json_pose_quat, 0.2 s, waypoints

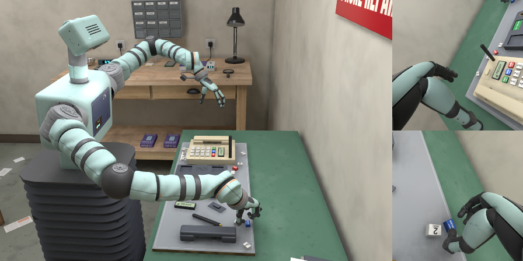R 635 -283 28, 0 0 -100, 82 57 1, 15, tips 14 20 91, 14 59 91, 5 37 62. L 492 253 216, 0 0 -100, -91 42 0, 81, tips 13 10 103, 18 -89 104, 3 -90 105. Base. Camera 578 -1141 756, -10 90 -43, 99 10 -3
{"right": {"position": [0.635, -0.283, 0.028], "rotation": [0.001, 0.465, 0.885, 0.002], "gripper": 0.015, "thumb": [0.014, 0.020, 0.091], "index": [0.014, 0.059, 0.091], "middle": [0.005, 0.037, 0.062]}, "left": {"position": [0.492, 0.253, 0.216], "rotation": [0.001, -0.538, 0.843, -0.001], "gripper": 0.081, "thumb": [0.013, 0.010, 0.103], "index": [0.018, -0.089, 0.104], "middle": [0.003, -0.090, 0.105]}, "base": [0.000, 0.000, 0.000]}

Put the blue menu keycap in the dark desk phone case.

{"right": {"position": [0.634, -0.282, 0.020], "rotation": [0.001, 0.469, 0.883, 0.002], "middle": [0.005, 0.036, 0.062]}, "left": {"position": [0.492, 0.252, 0.216]}}
